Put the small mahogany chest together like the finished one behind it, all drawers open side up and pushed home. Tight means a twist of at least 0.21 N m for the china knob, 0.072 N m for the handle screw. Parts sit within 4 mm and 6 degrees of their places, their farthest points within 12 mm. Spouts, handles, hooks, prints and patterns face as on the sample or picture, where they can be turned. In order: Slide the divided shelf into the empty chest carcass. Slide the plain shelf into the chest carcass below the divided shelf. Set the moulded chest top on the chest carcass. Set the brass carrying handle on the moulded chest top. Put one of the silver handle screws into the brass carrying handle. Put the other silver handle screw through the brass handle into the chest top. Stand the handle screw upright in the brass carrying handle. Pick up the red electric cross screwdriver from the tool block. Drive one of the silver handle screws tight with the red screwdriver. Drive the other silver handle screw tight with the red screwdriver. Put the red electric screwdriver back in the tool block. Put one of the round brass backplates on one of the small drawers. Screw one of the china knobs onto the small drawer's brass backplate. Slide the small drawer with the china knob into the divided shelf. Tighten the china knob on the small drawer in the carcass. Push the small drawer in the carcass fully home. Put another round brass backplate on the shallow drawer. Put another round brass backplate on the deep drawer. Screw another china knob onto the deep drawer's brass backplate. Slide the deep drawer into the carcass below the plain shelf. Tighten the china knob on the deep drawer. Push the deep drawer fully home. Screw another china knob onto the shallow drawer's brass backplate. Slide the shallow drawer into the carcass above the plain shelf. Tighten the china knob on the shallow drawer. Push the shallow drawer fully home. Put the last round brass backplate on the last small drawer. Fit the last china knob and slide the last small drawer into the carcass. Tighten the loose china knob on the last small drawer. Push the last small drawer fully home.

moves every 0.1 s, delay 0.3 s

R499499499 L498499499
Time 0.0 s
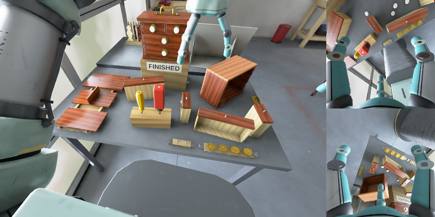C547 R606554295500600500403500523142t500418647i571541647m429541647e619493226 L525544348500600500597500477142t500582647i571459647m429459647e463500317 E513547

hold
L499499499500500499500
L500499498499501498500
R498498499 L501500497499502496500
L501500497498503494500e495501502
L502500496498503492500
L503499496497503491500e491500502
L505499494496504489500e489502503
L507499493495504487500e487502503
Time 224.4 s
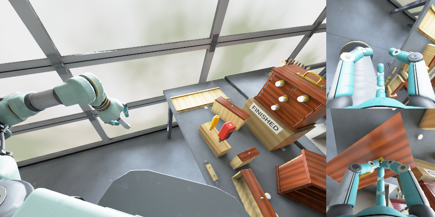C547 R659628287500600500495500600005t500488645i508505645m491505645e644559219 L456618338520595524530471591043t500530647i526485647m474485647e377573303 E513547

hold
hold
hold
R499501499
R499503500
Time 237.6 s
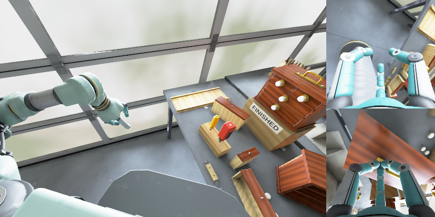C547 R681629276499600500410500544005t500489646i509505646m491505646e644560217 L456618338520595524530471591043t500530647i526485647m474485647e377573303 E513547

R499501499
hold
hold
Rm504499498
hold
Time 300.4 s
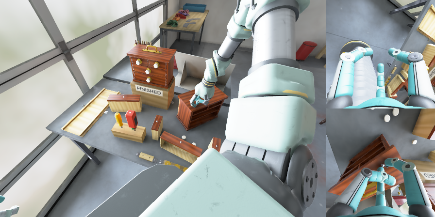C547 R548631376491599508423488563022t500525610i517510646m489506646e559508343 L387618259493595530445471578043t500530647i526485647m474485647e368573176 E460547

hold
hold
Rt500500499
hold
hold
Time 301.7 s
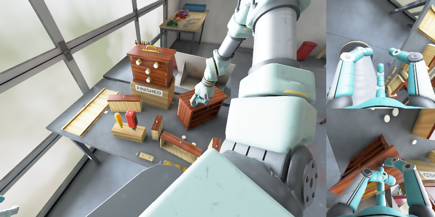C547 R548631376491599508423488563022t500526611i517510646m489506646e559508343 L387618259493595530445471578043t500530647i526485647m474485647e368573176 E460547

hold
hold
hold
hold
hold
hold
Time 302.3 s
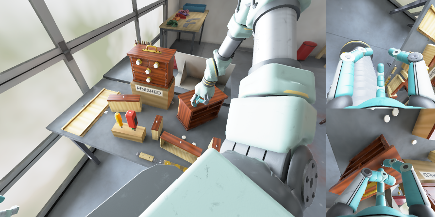C547 R548631376491599508423488563022t500526611i513508646m485509646e559508343 L387618259493595530445471578043t500530647i526485647m474485647e368573176 E460547

hold
R500500498
R500501498
hold
Rt500500499
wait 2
R501499499t500500501
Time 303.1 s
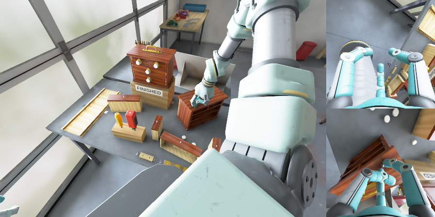C547 R547631376491599508423488563022t500526610i513508646m485509646e559508343 L387618259493595530445471578043t500530647i526485647m474485647e368573176 E460547

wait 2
Ri497498500m504498500
Rt500500499i497497500
Ri497497500
Ri497497500m502499500
Rt500500501i497497500m501499500
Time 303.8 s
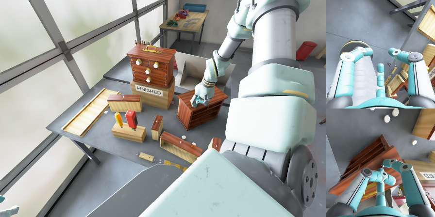C547 R548631376491599508423488563019t500526611i512507646m488507647e559508343 L387618259493595530445471578043t500530647i526485647m474485647e368573176 E460547

Ri497498500
Ri497499500m502499500
Rt500500499i499501500m503499500
Ri500502499m504498499
Rt500500499i502504500
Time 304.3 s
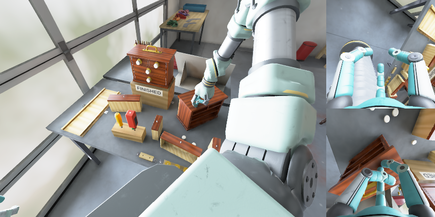C547 R547631376491599508423488563016t500526611i509504647m489506647e559508343 L387618259493595530445471578043t500530647i526485647m474485647e368573176 E460547

Rt500500499i502504500m504499498
Rt500500499i502504500
Rt500499499i501502500m502500498
Ri500501500m500500499
Rt500499499i498498500m498501500
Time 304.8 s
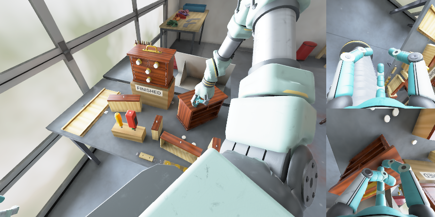C547 R548631376491599508423488563017t500526610i511508647m491505646e559508343 L387618259493595530445471578043t500530647i526485647m474485647e368573176 E460547

R500497499t500500498i497496500m496501501
R501496499i498495500m496502502
R501495499i498495500m498501501
R501495499t500500501i500499500m501500501
Ri500502500m502499500
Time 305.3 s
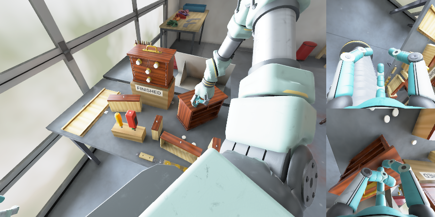C547 R548631376491599508423488563017t500525607i510505647m488506646e559508343 L387618259493595530445471578043t500530647i526485647m474485647e368573176 E460547

Rt500500502
Rt500500501i501502500
Rt500500498
Rt500500499
Rt500500499
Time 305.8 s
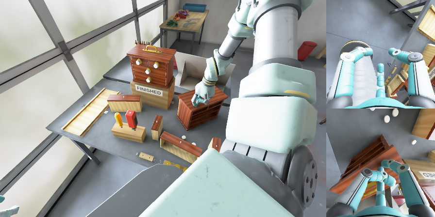C547 R548630376491599508423488563016t500525608i510506647m490506647e559507342 L387618259493595530445471578043t500530647i526485647m474485647e368573176 E460547

Rt500500499
R500498499t500488513i494497489m506497489
R500494499500499500500t500466524i503502489m499501486
R500490499500497500500t500464521i508505489m493504488
R500489499500492499500t500475512i508505494
R500492499500487499500t500483508
R500495499500483498500t500492502
R499498500500480499500m499501500
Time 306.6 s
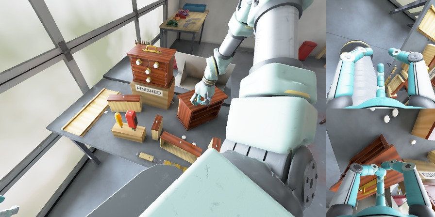C547 R547628376491599508422488562008t500493629i513507634m488506634e559505341 L387618259493595530445471578043t500530647i526485647m474485647e368573176 E460547

R499498500500478498500
R498499501500477498500
R498499501501474498500
R498500501501471498500
R498500500500467497500
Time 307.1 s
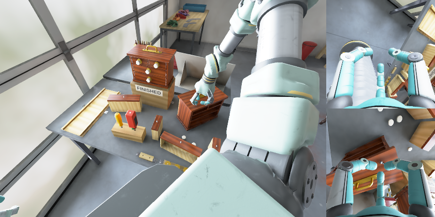C547 R547627376491599506409490539019t500482633i515509633m485509632e560506341 L387618259493595530445471578043t500530647i526485647m474485647e368573176 E460547

R498500501500464497500e506507503
R498500501500463497500
R497500501501462497500
R497500501501462497500
R497500501500461497500
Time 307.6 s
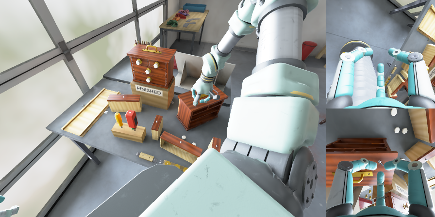C547 R546627377493600502400493495019t500482633i515509633m485509633e563508342 L387618259493595530445471578043t500530647i526485647m474485647e368573176 E460547

R498500501500462497500
R497500501500462497500
R498500500501466497500
R498500500501472497500
R499499499501482498500
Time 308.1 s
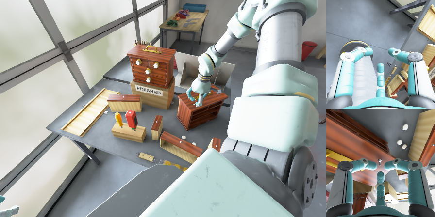C547 R545628378497600500421498438020t500482633i515509633m485509633e564510343 L387618259493595530445471578043t500530647i526485647m474485647e368573176 E460547

R499499499
hold
hold
hold
R501504499500498500500
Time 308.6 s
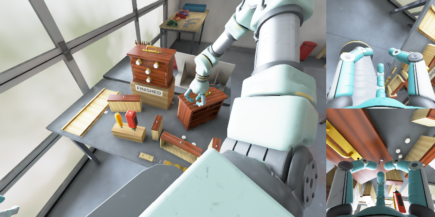C547 R544628378500600500440500420020t500482633i515509633m485509633e563511343 L387618259493595530445471578043t500530647i526485647m474485647e368573176 E460547

R500509498500495500500
R500513498499494500500
R500512498500494501500
R500510499
R501507499
hold
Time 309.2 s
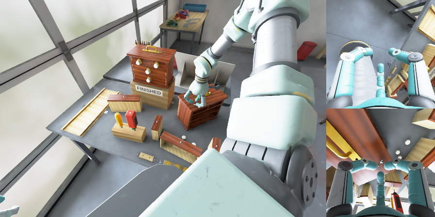C547 R544632378500600500444500417020t500482633i515509633m485509633e563514345 L387618259493595530445471578043t500530647i526485647m474485647e368573176 E460547

R501500499500500500500
R500499499
hold
hold
hold
Rt500505500i496498500m504498500
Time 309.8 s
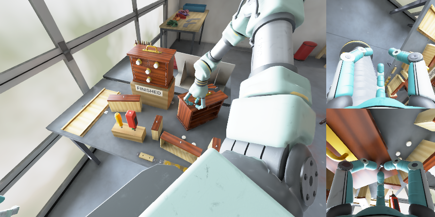C547 R544635378499600500446499416020t500482633i515509633m485509633e563515346 L387618259493595530445471578043t500530647i526485647m474485647e368573176 E460547

hold
Rt500505500i496497500m504497500
Rt500504500i496497500m504497500
Rt500504500i496497500m504497500
Rt500504500i495498500m505498500
Rt500500499i499500499m501500499
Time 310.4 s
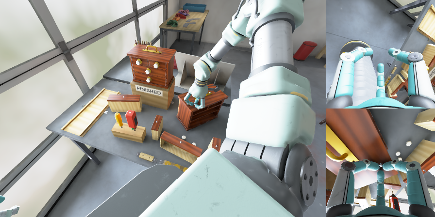C547 R544635378499600500446500416010t500487633i511506633m489506633e563515346 L387618259493595530445471578043t500530647i526485647m474485647e368573176 E460547

Rt500502498i496498497m504498497
Ri497498498m503498498
hold
hold
hold
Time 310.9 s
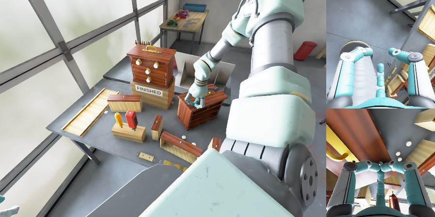C547 R544634378499600500446500416002t500491632i507504632m493504632e563515346 L387618259493595530445471578043t500530647i526485647m474485647e368573176 E460547

R501496499t500503499i497498498m503499498
R501493499
R500491499
R500491498
R500493498
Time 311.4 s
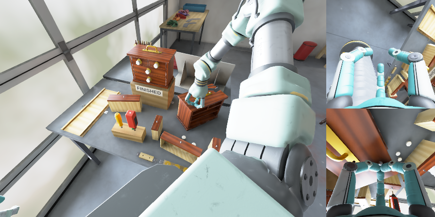C547 R544634378499600500446500416001t500491632i507504632m493504632e564515345 L387618259493595530445471578043t500530647i526485647m474485647e368573176 E460547

hold
hold
R500498499t500503498i496497497m504498497
hold
hold
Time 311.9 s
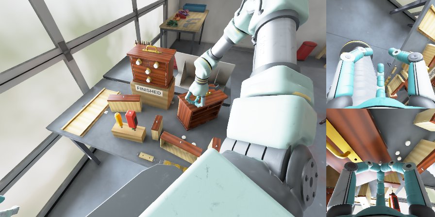C547 R544632378499600500446500416001t500491632i507504632m493504632e564514345 L387618259493595530445471578043t500530647i526485647m474485647e368573176 E460547

hold
R501498501500509500500
R502499503500519500500
R502499506500530500500
R502499507500536500500
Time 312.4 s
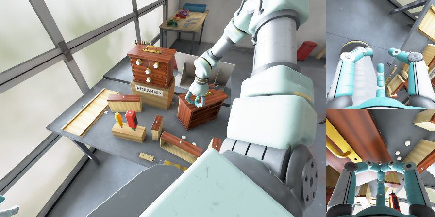C547 R544632378499600500446499416001t500491632i507504632m493504632e564513345 L387618259493595530445471578043t500530647i526485647m474485647e368573176 E460547

R502498507500539500500
R502498507500540500500
R503498507500540499500e489502504
R502498507500540500500e489502504
R502498507500540500500e489502504
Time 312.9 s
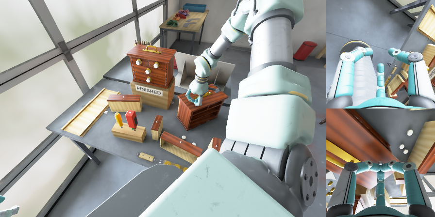C547 R545632381499600500415499448000t500491632i507504632m493504632e560513346 L387618259493595530445471578043t500530647i526485647m474485647e368573176 E460547

R502498507500541500500
R503499508500540500500
R503498508500540500500
R503499507500538500500
R502498507500536500500
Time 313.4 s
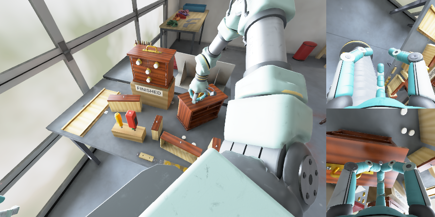C547 R545632385500600500400500504000t500491632i507504632m493504632e555514347 L387618259493595530445471578043t500530647i526485647m474485647e368573176 E460547

R502498506500532500500e492504503
R502498506500528500500e497505503
R503499506500523500500e499506503
R504500507500518500500
R506501509500512500500
